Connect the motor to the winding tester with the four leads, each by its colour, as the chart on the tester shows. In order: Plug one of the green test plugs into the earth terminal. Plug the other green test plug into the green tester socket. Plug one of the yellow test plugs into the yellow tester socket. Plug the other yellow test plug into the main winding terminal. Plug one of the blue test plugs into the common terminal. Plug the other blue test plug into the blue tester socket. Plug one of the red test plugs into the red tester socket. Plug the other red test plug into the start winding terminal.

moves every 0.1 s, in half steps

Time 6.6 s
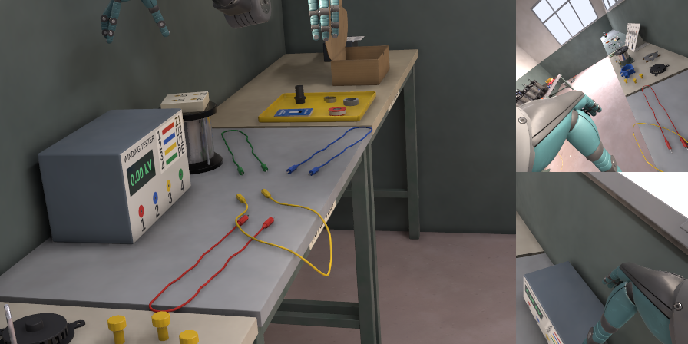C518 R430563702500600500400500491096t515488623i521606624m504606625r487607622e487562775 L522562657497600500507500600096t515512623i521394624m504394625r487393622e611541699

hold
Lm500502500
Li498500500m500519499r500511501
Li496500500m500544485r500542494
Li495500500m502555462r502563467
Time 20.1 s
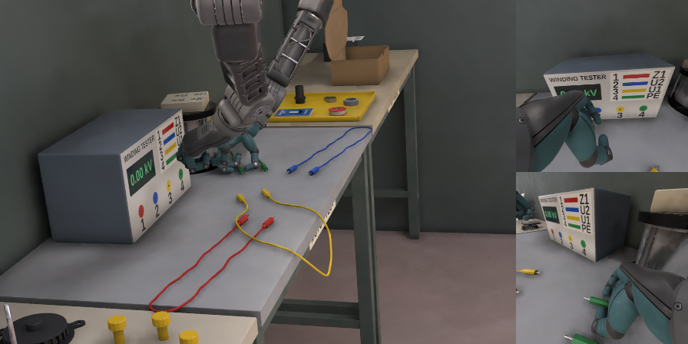C518 R474658743509586449401500483012t517528607i518566607m506543575r490540566e539554817 L461630673499588548600500501012t517472606i517434608m506457575r490460566e485532579

Rt500505500
Ri501495500
Ri501495500
Ri501495500
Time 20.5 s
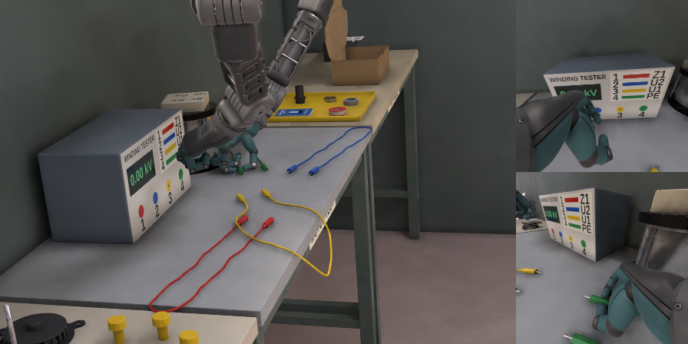C518 R474658743509586449401500483004t518533606i518560608m506543575r490540566e539554817 L461630673499588548600500501012t517472606i517434608m506457575r490460566e485532579

R500500500t500502500i500495500
Rt500501500i500495500
Rt500501499i500497499m500500499
Rt500504498i501495497m500500497r500500498
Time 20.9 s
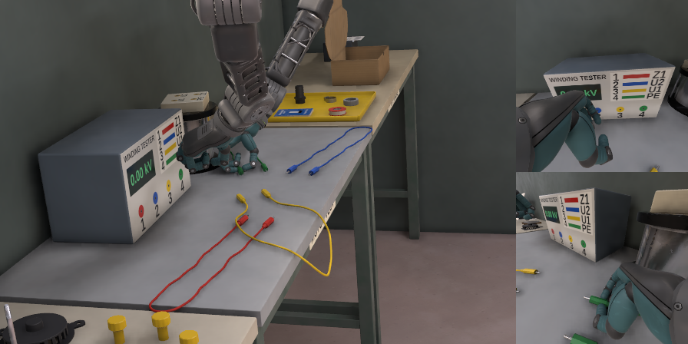C518 R474658743509586449401500483002t518533607i518557609m506543574r490540566e539554817 L461630673499588548600500501012t517472606i517434608m506457575r490460566e485532579

Rt500506497i501494496r500500497
Rt500504498i501495498m500500497
Ri500496499m500500497r500500497
Rm500500497r500500497
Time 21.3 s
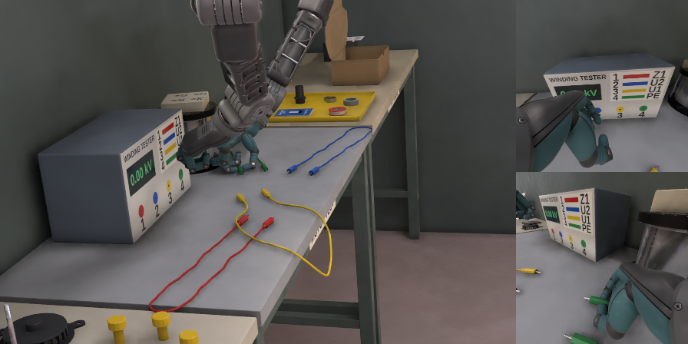C518 R474658743509586449401500483001t517534606i518557608m506543570r490540562e539554817 L461630673499588548600500501012t517472606i517434608m506457575r490460566e485532579

Rm500500497
Ri501496498m500500497r500501498
hold
R500486500t500504498i501495497m500501498r500501498
R501460498t501505498i501494497m500501498r500501498
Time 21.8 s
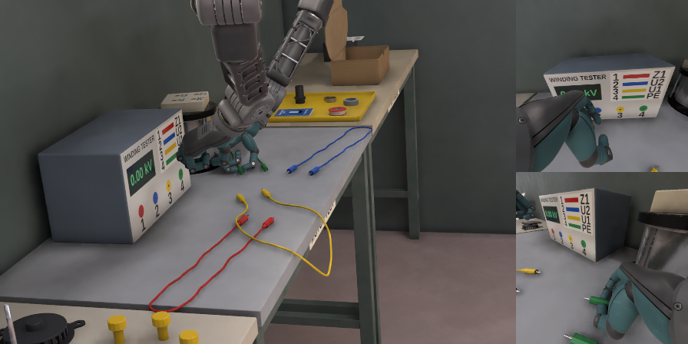C518 R474658743509586449401500483001t517534606i519557608m506544566r490541559e539554818 L461630672499588548600500501012t517472606i517434608m506457575r490460566e485532579

R503440499507498504500m500501498r500501498
R508432498518494508500i501494497m500501498r500501498e483458550
R516434496527492513500m500500498e483460546
R518438497530490515500e490466533
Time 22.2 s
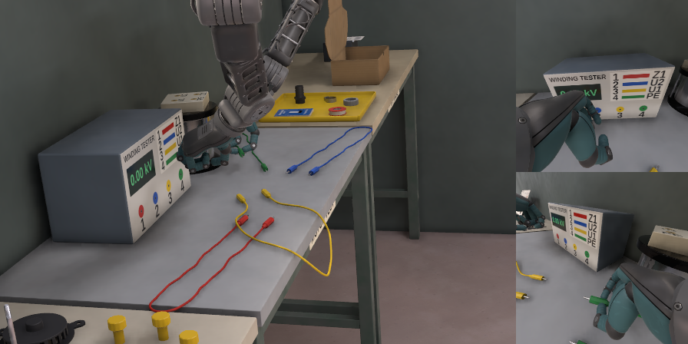C518 R476645743505591459402497480002t518534606i518556608m506545564r490543557e536546827 L461630673499588548600500501012t517472606i517434608m506457575r490460566e485532579

R519444495534490517500m500500499r500501499e499476522
R520446493534488517500
R519446495534488517500
R521446496534488517500
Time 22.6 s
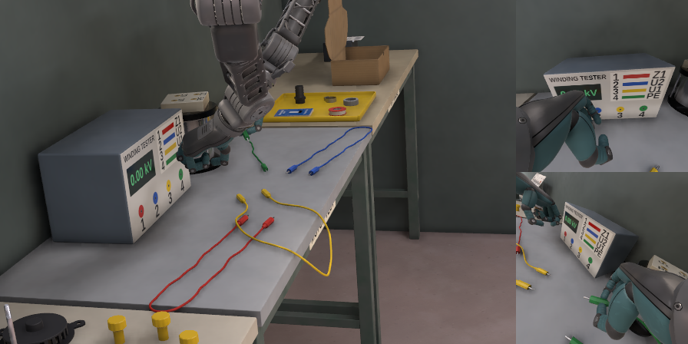C518 R479634743496598481405491471002t518534606i518556608m506545563r490544556e536542831 L461630672499588548600500501012t517472606i517434608m506457575r490460566e485532579

R519448495536490518500
R519450495536490518500
R516450496536490518500
R514450496535488516500
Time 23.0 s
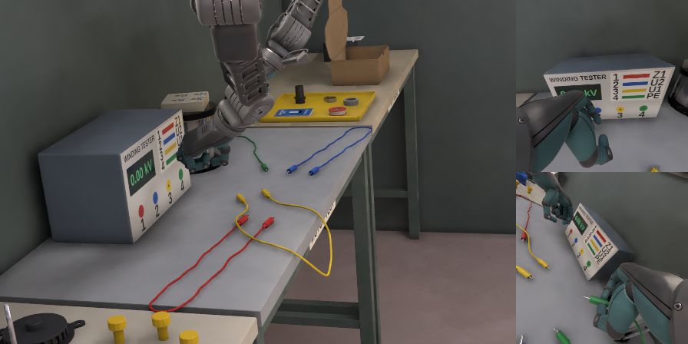C518 R482624743484599505409487462002t518534606i518556608m506545563r490544556e539542830 L461630672499588548600500501012t517472606i517434608m506457575r490460566e485532579

R508450498535488516500
R502452501534488517500
R498454503536490518500
R492456507536490518500e495512488
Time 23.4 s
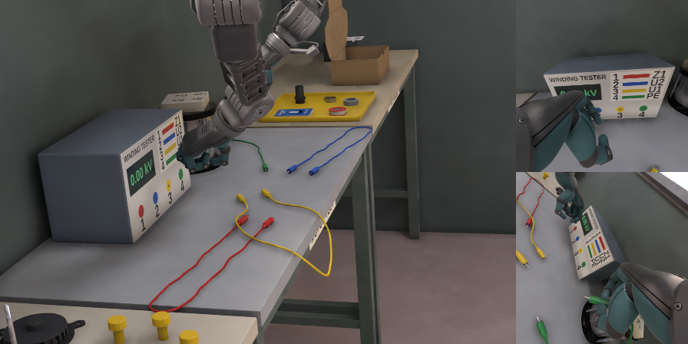C518 R483613744472592527413487452002t518534606i518556608m506545563r490544556e540544828 L461630673499588548600500501012t517472606i517434608m506457575r490460566e485532579

R483458509536490518500e489512491
R474460513536488518500
R460464516534488517500
R445466523534490517500
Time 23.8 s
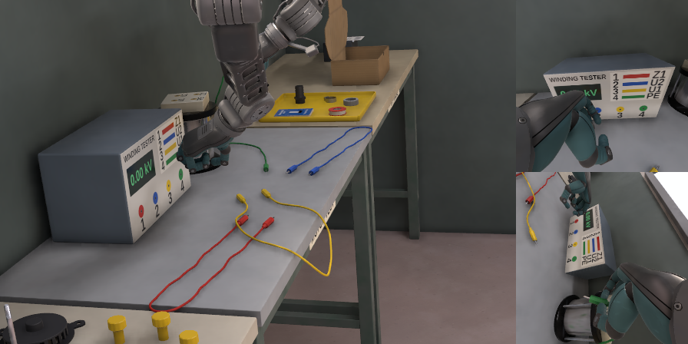C518 R477605747458579545419490442002t518534606i518556608m506545563r490544556e538546826 L461630672499588548600500501012t517472606i517434608m506457575r490460566e485532579

R425470530536490518500
R410476536536490518500
R401480539531490518500
R402486540529490517500e455494511
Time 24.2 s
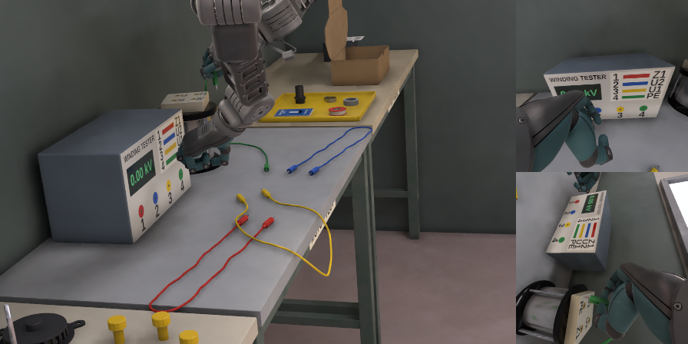C518 R460599755446560558424495435002t518534606i518556608m506545563r490544556e532547827 L461630672499588548600500501012t517472606i517434608m506457575r490460566e485532579

R421502537523492511500
R446524529515494506500
R473532519505498503500
R491520508
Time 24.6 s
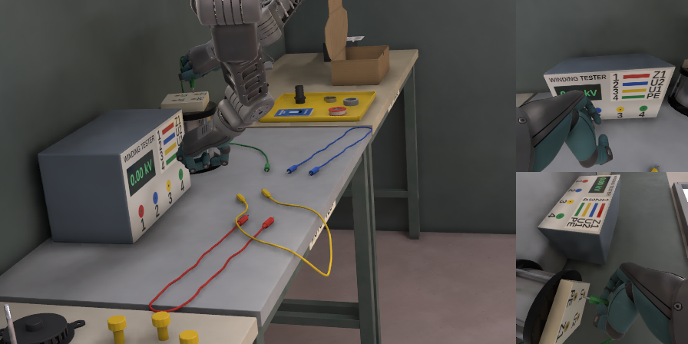C518 R448602761440550563427499432002t518534606i518556608m506545563r490544556e526546828 L461630673499588548600500501012t517472606i517434608m506457575r490460566e485532579

R496506502
hold
hold
hold
R502508501501500498500
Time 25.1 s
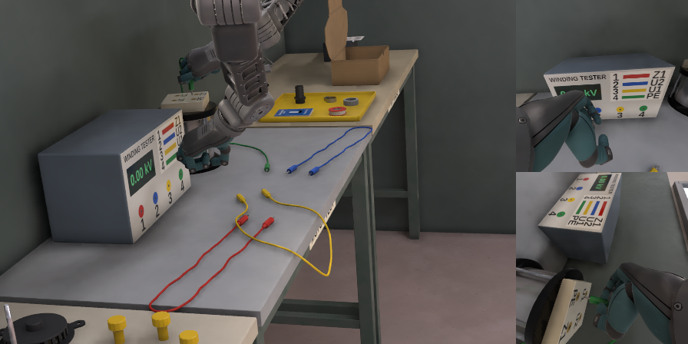C518 R447602762440550563427498432002t518534606i518556608m506545563r490544556e526546827 L461630673499588548600500501012t517472606i517434608m506457575r490460566e485532579

R503514502503500499500
R503516502
R502512501
R500512500
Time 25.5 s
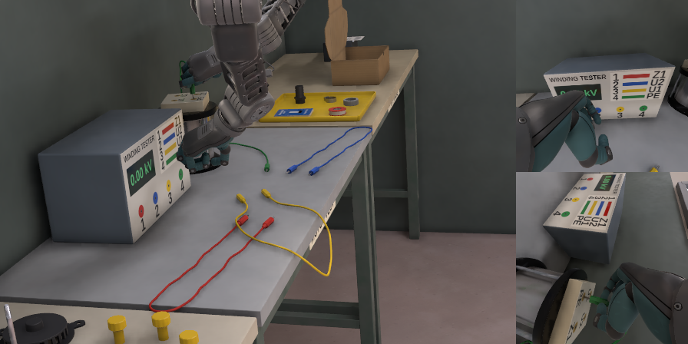C518 R448605762440549563427499432002t518534606i518556608m506545563r490544556e526547827 L461630672499588548600500501012t517472606i517434608m506457575r490460566e485532579

R500510500
hold
Rt500506497
Rt500507497i501493496
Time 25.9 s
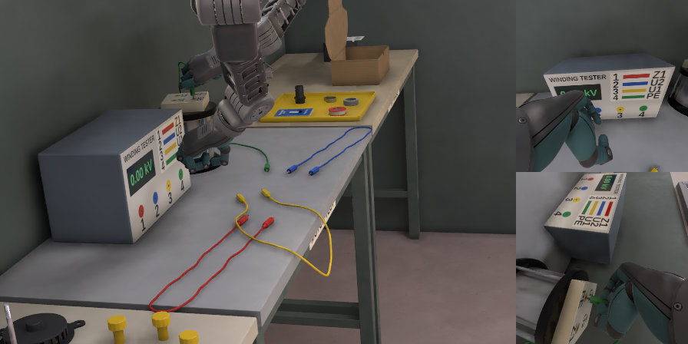C518 R448606762440549563427499432002t517534606i518557608m506545563r490544556e526547826 L461630673499588548600500501012t517472606i517434608m506457575r490460566e485532579

Rt501508496i502492495
Rt501509495i502491494
R502506501t502516491i503485490m500500501r500499501
R502512501t504524484i505478483
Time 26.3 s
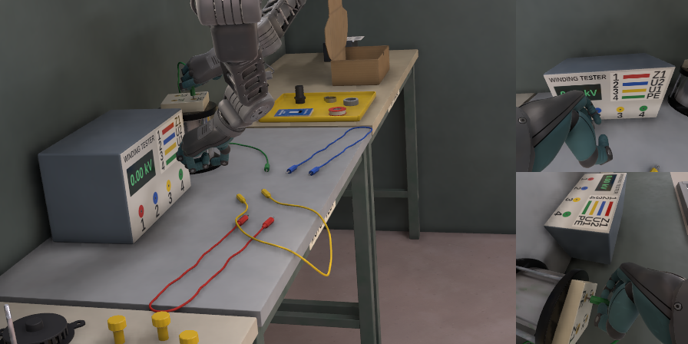C518 R447606762440549563427499432001t517535606i519556608m506545563r490543556e526547826 L461630673499588548600500501012t517472606i517434608m506457575r490460566e485532579

R504518500t504525483i505476481
R506520501t505526482
R507522500i506475481m500500499r500501499
R509524501
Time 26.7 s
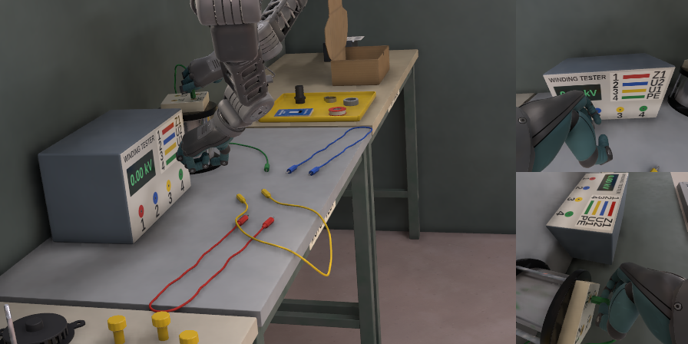C518 R448609762440549563427499432000t516536605i518557608m506545563r490543556e527548826 L460630673499588548600500501012t517472606i517434608m506457575r490460566e485532579

R509524501t506525483
R507518500
hold
hold
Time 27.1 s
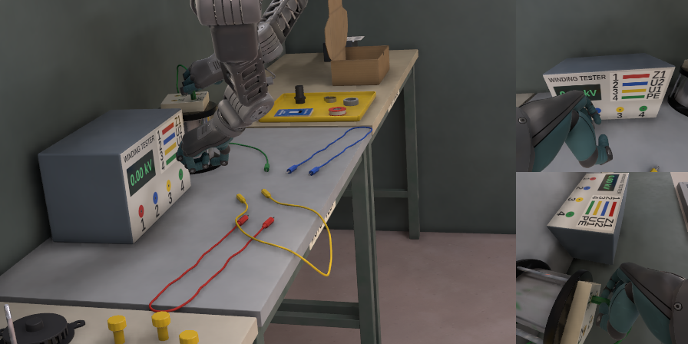C518 R448609762440549563427498432000t515536605i518557608m506545563r490544556e527548825 L460630673499588548600500501012t517472606i517434608m506457575r490460566e485532579

hold
R503506499
R500496500
R500494500
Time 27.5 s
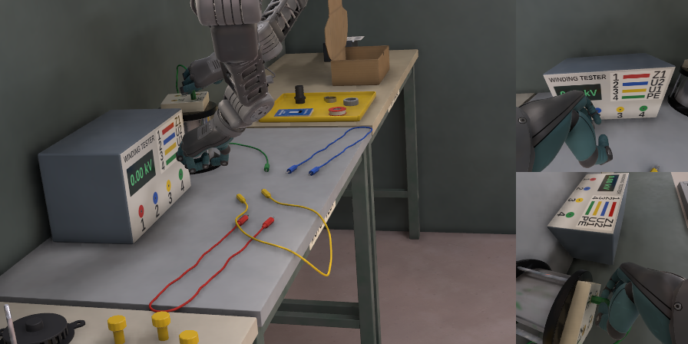C518 R448609762440550563427499432000t516536606i518557608m506545563r490544556e527548826 L461630672499588548600500501012t517472606i517434608m506457575r490460566e485532579

Rt504520488i505480486
Rt500507496i501492496
Rt499499500i500501500
Rt499497500i500503500
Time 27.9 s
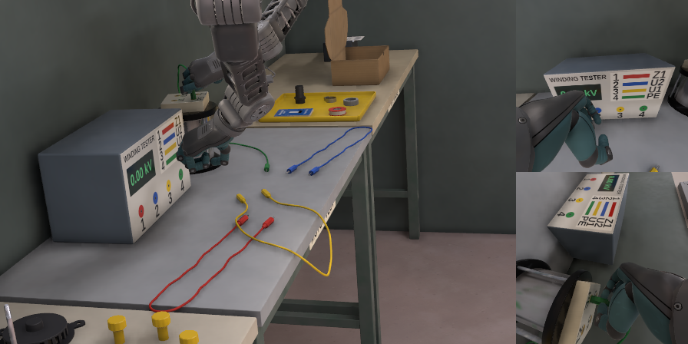C518 R448608762440549563427499432002t516534606i518558609m506545563r490544556e527548826 L461630672499588548600500501012t517472606i517434608m506457575r490460566e485532579

Rt499495499i500505499
Rt500491500i499509499m500499505r500498504
Rt501493500m500499506r500497506
Rt501498501i499504500m500500506r500497507
